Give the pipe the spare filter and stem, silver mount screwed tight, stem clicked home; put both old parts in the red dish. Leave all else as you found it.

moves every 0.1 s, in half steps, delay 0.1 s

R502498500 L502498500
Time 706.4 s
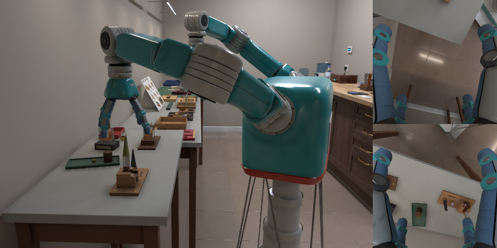C514 R508529539500600499455499411126t500427623i572500623m500572623r428500623e553490594 L458549441500600500546499589126t500573623i573500623m500427623r427500623e511511393

B500500503
B501500509
B502500520
R502496496 L502496496 B503500531
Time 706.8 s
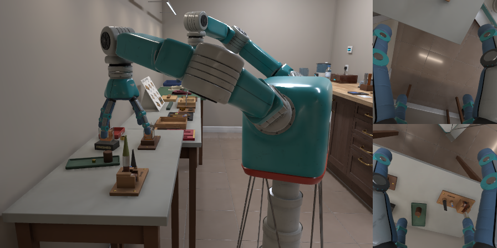C514 R507529537501600499457499410126t500427623i572500623m500572623r428500623e551490594 L460549439501600500543500590126t500573623i573500623m500427623r427500623e513511392

B504502539
L502498498 B505503547
B506504553
L500498498 B507505559
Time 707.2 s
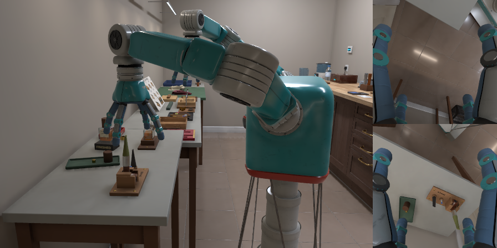C514 R503529527501600499471499404126t500427623i572500623m500572623r428500623e538490589 L471549422500600500530499595126t500573623i573500623m500427623r427500623e530511384

R500498498 B508507562
B508509564
B508511566
B508513567
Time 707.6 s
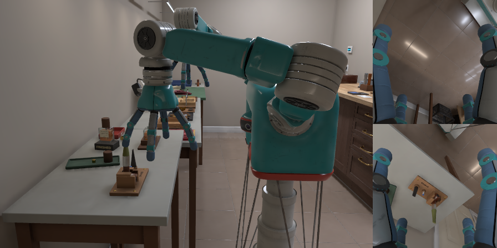C514 R498529509501600499493500400126t500427623i572500623m500572623r428500623e518490578 L490549400500600501508499600126t500573623i573500623m500427623r427500623e557512376

B508516566
B508518563
B507521559
B507523558
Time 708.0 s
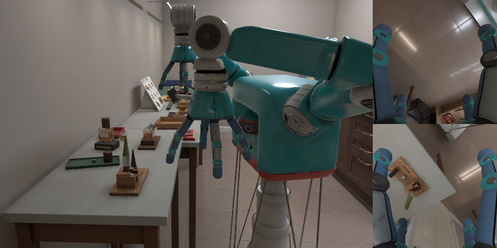C514 R498529490501600500517499401126t500427623i572500623m500572623r428500623e500490561 L516549383500600501483499599126t500573623i573500623m500427623r427500623e587512376

B508526554
B508528548
B509529543
B509531540
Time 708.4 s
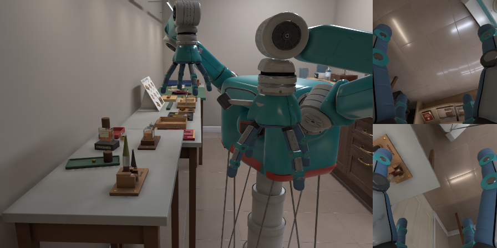C514 R500529477501600500534500406126t500427623i572500623m500572623r428500623e492490549 L537549374500600501467499594126t500573623i573500623m500427623r427500623e606512379

B510532532
B509534519
B508535511
L498496502 B507536504
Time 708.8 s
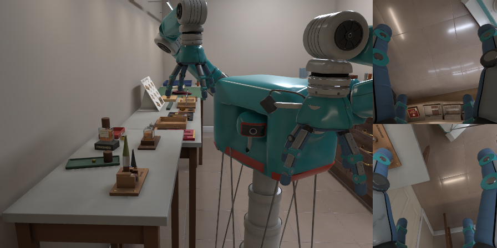C514 R503529467501600500547500412126t500427623i572500623m500572623r428500623e485490536 L554549370500600501454499589126t500573623i573500623m500427623r427500623e623512385

B505536496
hold
hold
hold
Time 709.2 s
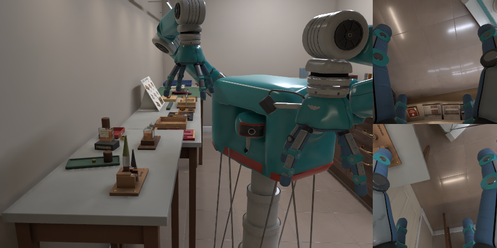C514 R502529467501600500546499411126t500427623i572500623m500572623r428500623e483490535 L553549370500600501454499589126t500573623i573500623m500427623r427500623e622511385

hold
hold
hold
R500498502
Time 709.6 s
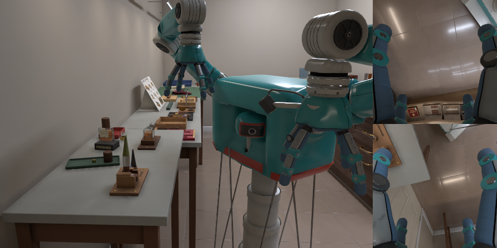C514 R502529467501600500546499411126t500427623i572500623m500572623r428500623e483490535 L553549370500600501454499589126t500573623i573500623m500427623r427500623e622511385

hold
hold
hold
R480510505500506502500t500508500i492500500m500492500r508500500 B500500500
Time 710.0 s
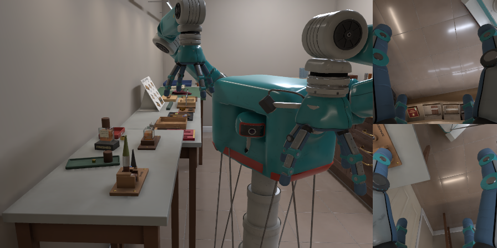C514 R502529467501600500547499412126t500427623i572500623m500572623r428500623e483490535 L553549370500600501454499589126t500573623i573500623m500427623r427500623e622511385

R457522511500514502500t500512500i488500500m500488500r512500500
R438536520500520502500t500511500i489500500m500489500r511500500 L504496502
R412544522500526500500t500509499i490500499m500490499r510500499 L494498502
R402552523500528500500t500506500i490500500m500490500r510500500 L490498499500502500500
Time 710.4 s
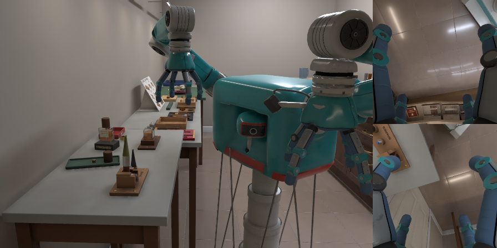C514 R489537470500600500534500406106t500440623i560500624m500560624r440500624e476495540 L554549370500600501453499589126t500573623i573500623m500427623r427500623e623511385

R406550523500528500500t500505500i489500500m500489500r511500500e463526533
R412546524500528500500t500505500i488500500m500488500r512500500e470524528 L506496502
R414546522500528502500t500506500i489500500m500489500r511500500 L508498503
R410548518500526502500t500508500i489500500m500489500r511500500 L504498500500498500500
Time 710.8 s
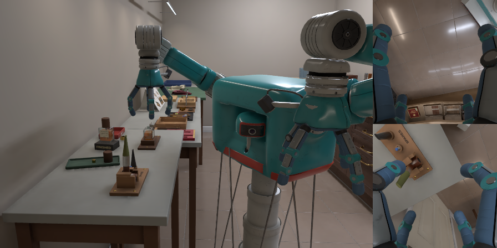C514 R470546474500600500515500401089t500446623i548500623m500548623r452500623e470499546 L553549370500600501455499589126t500573623i573500623m500427623r427500623e622511385

R415546516500524500500t500508500i488500500m500488500r512500500 L502498500
R433536515500520500500t500509500i488500500m500488500r512500500 L504498500
R457524513500514500500t500508500i488500500m500488500r512500500
R479510507500508502500t500511500i494500500m500494500r506500500
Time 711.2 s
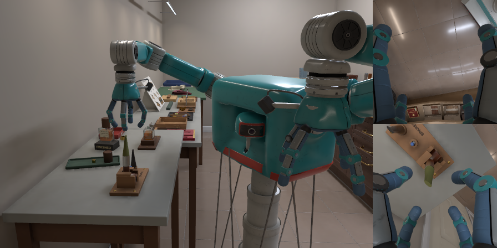C514 R453557477501600500497500400063t500457623i534500624m500534624r466500624e464507549 L553549370500600501454499589126t500573623i573500623m500427623r427500623e622511385

Rt500512500i494500500m500494500r506500500
Rt500512500i496500500m500496500r504500500
Rt500505499i491500498m500491498r509500498
Rt500518493i471500487m500471487r529500487
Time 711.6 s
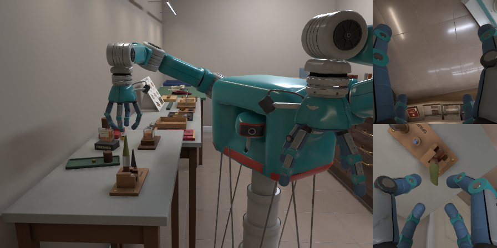C514 R452557478500600500495500400044t500470623i527500623m500527623r473500623e464507549 L553549370500600501454499589126t500573623i573500623m500427623r427500623e622511385

Rt500505499i493500498m500493498r507500498
R502496500t500517494i481500491m500481491r519500491
R504494500t500494504i515500506m500515506r485500506
Rt500494503
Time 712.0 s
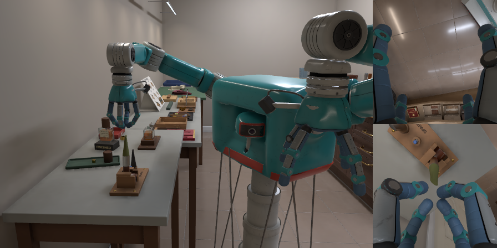C514 R452557477500600500496500400015t500482619i510500617m500510617r490500617e464507549 L553549370500600501454499589126t500573623i573500623m500427623r427500623e622511385

hold
hold
hold
R502514504t500502500i498500500m500498500r502500500
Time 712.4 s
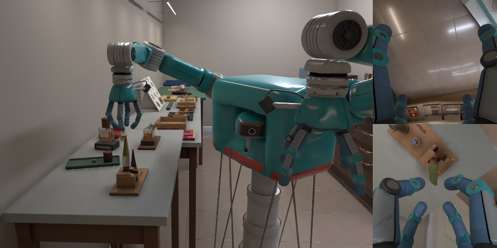C514 R452557477500600500496500400039t500474623i526500623m500526623r474500623e464507549 L553549370500600501454499589126t500573623i573500623m500427623r427500623e622511385

R502534504t500513495i482500493m500482493r518500493
R502552506t500504500i496500500m500496500r504500500e490518505
R502562506500498498500t500511495i484500493m500484493r516500493e490520505
R502556504t500522487i471500480m500471480r529500480e490524503 L504496500
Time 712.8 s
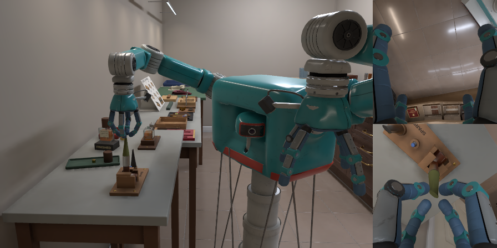C514 R452566478500600500496500400023t500481621i517500621m500517621r483500621e463510550 L553549370500600501454499589126t500573623i573500623m500427623r427500623e622511385

R502544502500500500500t500503499i495500498m500495498r505500498
R502532502t500493504i512500506m500510505r488500506
R500540502t500492505i516500508m500513507r486500507
R498526500t500493504i515500507m500513506r486500506
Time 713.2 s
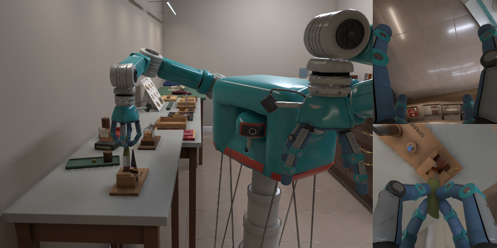C514 R452574479500600500496500400020t500482622i514500620m500515620r485500621e461513550 L553549370500600501454499589126t500573623i573500623m500427623r427500623e622512385

Rt500498501i506500502m500505502r495500502
Rt500501500i499500500m500499500r501500500
Ri497500499m500497499r503500499 L502498502
hold
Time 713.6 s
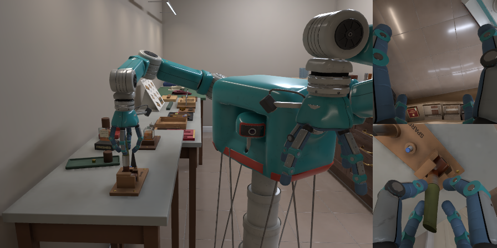C514 R452576478500600500496500400031t500478624i523500624m500522624r477500624e461515550 L553549370500600501454499589126t500573623i573500623m500427623r427500623e622512385

hold
hold
R500496502
hold
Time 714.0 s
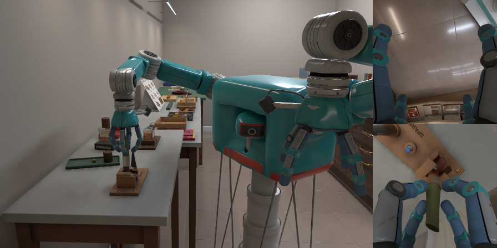C514 R452576478500600500496500400028t500479624i521500624m500521623r479500623e461515550 L553549370500600501454499589126t500573623i573500623m500427623r427500623e622512385

hold
R502498500
hold
hold
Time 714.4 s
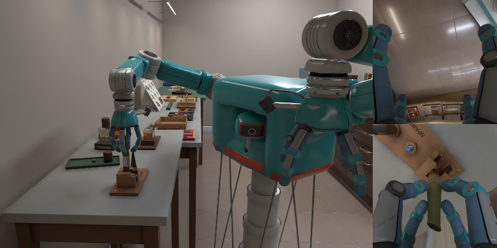C514 R452576478500600500496500400028t500479624i521500624m500521623r479500623e461515550 L553549370500600501454499589126t500573623i573500623m500427623r427500623e622512385

hold
hold
hold
hold
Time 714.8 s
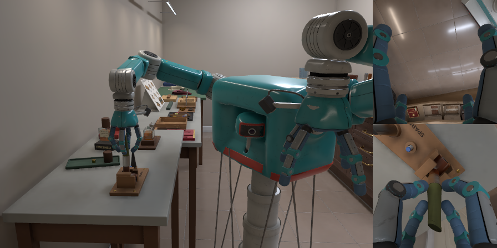C514 R452576478500600500496500400028t500479624i521500624m500521623r479500623e461515550 L553549370500600501454499589126t500573623i573500623m500427623r427500623e622512385

hold
hold
hold
hold
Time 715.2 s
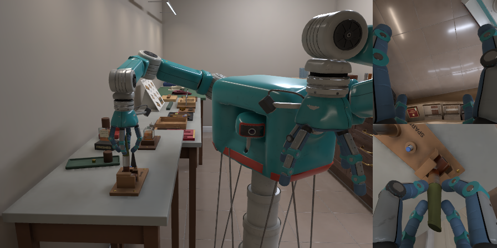C514 R452576478500600500496500400028t500479624i521500624m500521623r479500623e461515550 L553549370500600501454499589126t500573623i573500623m500427623r427500623e622512385

R500500502500496500500t500503500i497500500m500498500r502500500
R500502502t500506500i493500500m500494500r506500500
hold
R502498500500502502500t500506500i493500500m500494500r506500500
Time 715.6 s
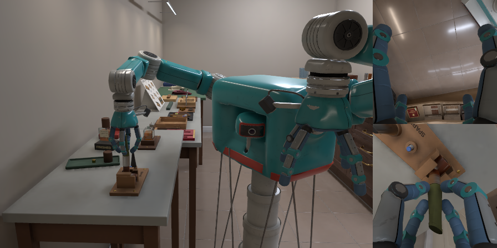C514 R452577479500600500498500400020t500484624i517500624m500517624r482500624e460516550 L553549370500600501454499589126t500573623i573500623m500427623r427500623e622512385

Rt500506499i493500499m500494499r506500499
R502498502500498500500t500501499i493500499m500499499r506500499
Rt500503499i496500498m500496498r503500499
R500498502500502500500t500519489i474500483m500473483r524500484
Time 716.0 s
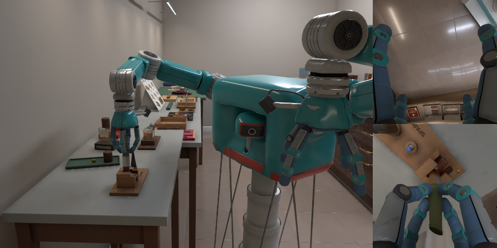C514 R452577479500600500498500400018t500485624i514500625m500516624r485500624e460515550 L553549370500600501454499589126t500573623i573500623m500427623r427500623e622512385

R502498500500502500500t500532475i459500459m500458461r540500462
R502496500500498500500t500538462i455500439m500453441r545500442
R502492500500500500500i456500441r544500444
R500488500500504500500t500536464i456500443
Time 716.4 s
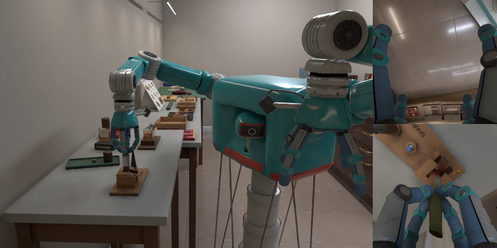C514 R452577479500600500497500400013t500489622i511500622m500515623r487500622e460515550 L553549370500600501454499589126t500573623i573500623m500427623r427500623e622512385

R502486500t500535466i457500445
R502486502
R502482500
R502484500
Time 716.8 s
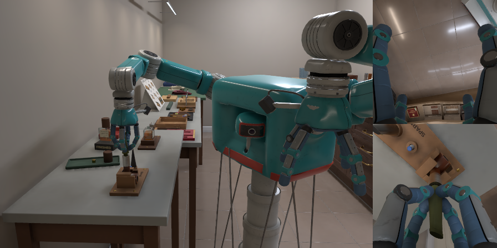C514 R452574479500600500496500400012t500489622i511500622m500515623r487500622e461514550 L553549370500600501454499589126t500573623i573500623m500427623r427500623e622512385

R502484500
R502482502
R502478502
R500472502
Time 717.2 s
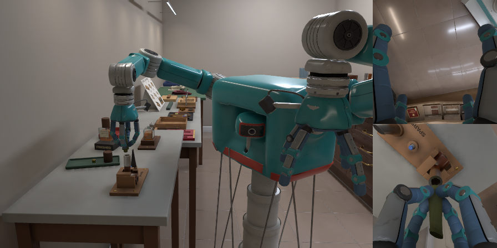C514 R452571479500600500496500400012t500489622i511500622m500515623r487500622e461513550 L553549370500600501454499589126t500573623i573500623m500427623r427500623e622512385

R500470500
R502472500
R502480500
R502486500
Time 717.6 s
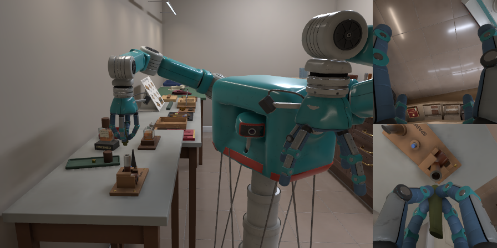C514 R452566478500600500496500400012t500489622i511500622m500515623r487500622e462511550 L553549370500600501454499589126t500573623i573500623m500427623r427500623e622512385

hold
R502496502
hold
hold
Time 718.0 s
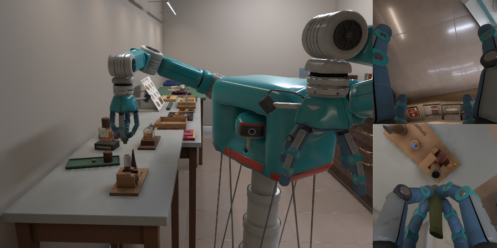C514 R452565479500600500496500400012t500489622i511500622m500515623r487500622e462511550 L553549370500600501454499589126t500573623i573500623m500427623r427500623e622512385

hold
hold
hold
R494496524502510500500e499488520
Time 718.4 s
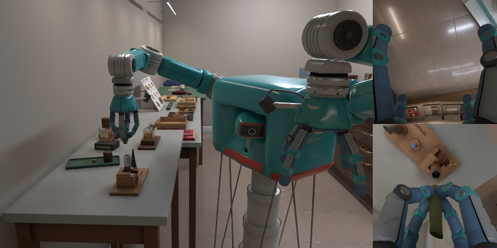C514 R452565479500600500496500400012t500489622i511500622m500515623r487500622e462511550 L553549370500600501454499589126t500573623i573500623m500427623r427500623e622512385

R486496549504520502500i457501446m499454441r544501444
R479494575506528502500
R473494590508532503500
R469492596508536505500
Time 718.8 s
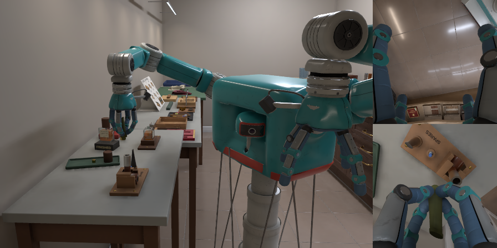C514 R447564493499600505477504403012t500489622i511500622m500515623r487500622e460508562 L553549370500600501454499589126t500573623i573500623m500427623r427500623e622511385

R471492596508536505500e501484572
R473492594508536505500e505484569
R473492594508536507500e507488567
R471494596510536507500i457501446m499454440r544501443
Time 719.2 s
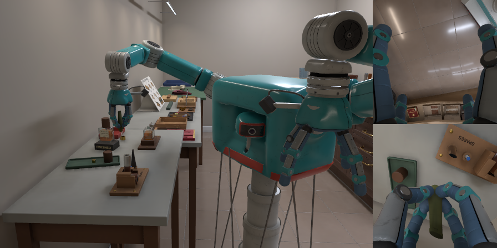C514 R440563515497599511451508413012t500489622i511500622m500515623r487500622e461505578 L553549370500600501454499589126t500573623i573500623m500427623r427500623e622512385

R471492596510536507500
R471492596508536507500
R471492594507534509500t499535467i457501446m499454440r544501443
R471494596507534509500t499535467i457501446m499454440r544501443e518496557
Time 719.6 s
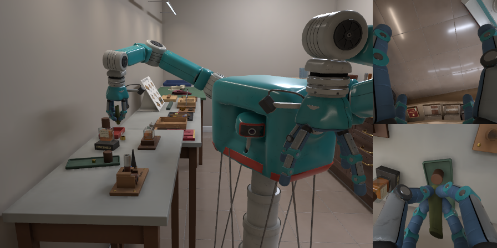C514 R433562536496598518429509430012t500489622i511500622m500515623r487500622e463505593 L553549370500600501454499589126t500573623i573500623m500427623r427500623e622512385

R471494596507536509500t499535467i457501447m499454440r544501443
R473494594507536511500t499535467i457501447m499454440r544501443
R471494596509534511500i457501447m499454440r544501443
R471492596507534511500i457501447r544501443
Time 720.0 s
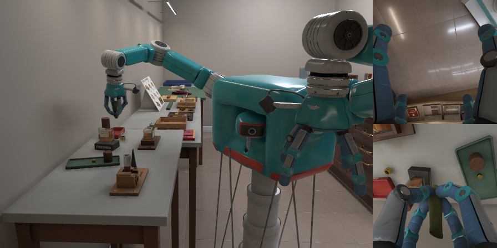C514 R427562554494597523414507450012t500489622i511500622m500515623r487500622e467505602 L553549370500600501454499589126t500573623i573500623m500427623r427500623e622511385

R473492596507534513500i457501447m499454439r544501443
R473494594507534513500t499534467i457501447m499454439r544501443
R471496594507534513500t499534467i457501447m499454439r544501442e521504536
R471500596507534515500t499534467i457501447m499454439r544501442
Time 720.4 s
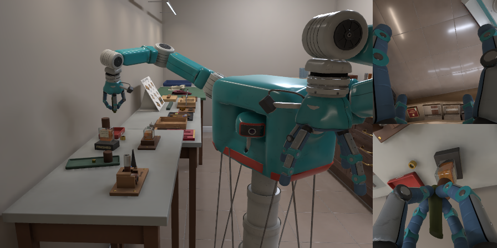C514 R420561578493595531403500478012t500489622i511500622m500515623r487500622e472507615 L553549370500600501454499589126t500573623i573500623m500427623r427500623e622511385

R471504594507534515500t499534467i457501447m499454439r544501442
R473516594507534515500t499534467i457502447m499454439r544501442
R473528590507534517500i457502447r544501442
R474538586507532517500i457502447r544501442
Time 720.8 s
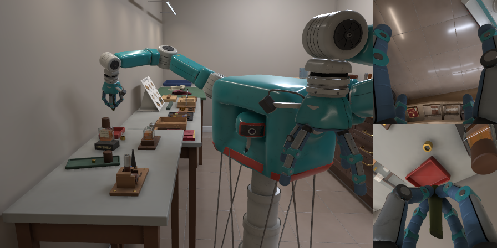C514 R413565599491592538401489504012t500489622i511500622m500515623r487500622e476511622 L553549370500600501454499589126t500573623i573500623m500427623r427500623e622511385

R474544582505532516500t499534468i457502448r544501442
R476550580505532516500t499534468i457502448r544501442
R476552580507532519500t499534468i457502448m499454438r544501442e501514508
R476550580507530519500t499534468i457502448m499454438r544501442e502512506
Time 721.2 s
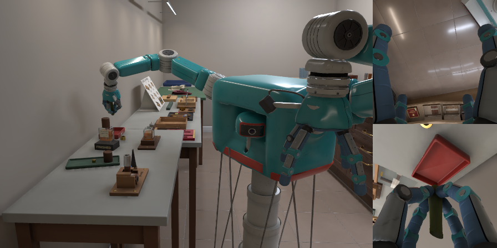C514 R408575614490590543405478524012t500489622i511500622m500515623r487500622e476514624 L553549370500600501454499589126t500573623i573500623m500427623r427500623e622511385

R479546573505528518500t499534468i457502448m499454438r544501442
R484538559503524514500t499534468i457502448m499454438r544501442
R489528543503516510500t499534468i457502448m499454438r544501442
R494512522502508506500t499534468i457502448m499454438r544501441
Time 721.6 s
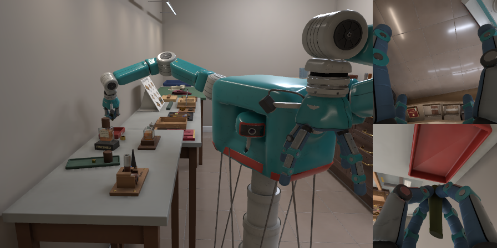C514 R403585630489587548416466543012t500489622i511500622m500515623r487500622e475518625 L553549370500600501454499589126t500573623i573500623m500427623r427500623e622511385

Rt499534468i457502448r544501441
R500496500t499534468i457502448m499454437r544501441
Rt499534468i457502448m499454437r544501441
R500502500t499534468i457502448m499454437r544501441
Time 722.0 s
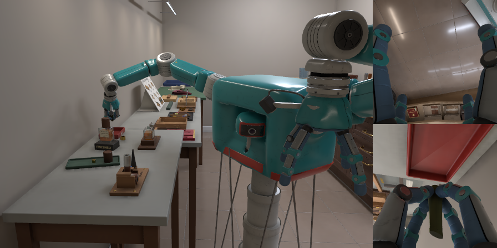C514 R402586631489587548417465544012t500489622i511500622m500515623r487500622e475519625 L553549370500600501454499589126t500573623i573500623m500427623r427500623e622511385

R494518506t499534468i457502448m499454437r544501441
R487538513t499534468i457502448m499454437r544501441
R487552513t499534469i457502449m499454437r544501441
R491554507t499534469i457502449m499454437r544501441
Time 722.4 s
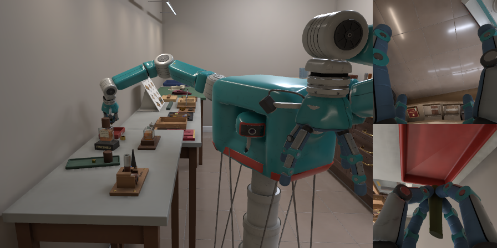C514 R400592633489587548417465544012t500489622i511500622m500515623r487500622e473520624 L553549370500600501454499589126t500573623i573500623m500427623r427500623e622511385

R496542504t499534469i457502449m499454437r544501441
R500530502t499534469i457502449m499454437r544501441
R502514500t499534469i457502449m499454437r544501441
R502502500t499534469i457502449m499454437r544501441
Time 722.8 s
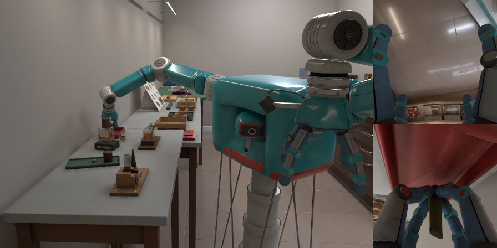C514 R399601633489587549417465544012t500489622i511500622m500515623r487500622e470525621 L553549370500600501454499589126t500573623i573500623m500427623r427500623e622511385

Rt499534469i457502449m499454437r544501441
Rt499534469i457502449m499454436r544501440
Rt499534469i457502449m499454436r544501440
Rt499534469i457502449m499454437r544501440
